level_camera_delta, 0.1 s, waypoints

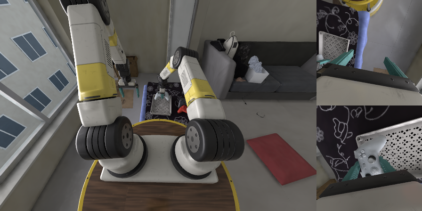R 46 744 820, 3 97 26, -8 26 -96, 67. L -221 580 625, 0 100 0, -100 0 2, 110. Camera 840, 0 75 67, 100 0 0

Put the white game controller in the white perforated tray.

R499506500501500500490 L500500500
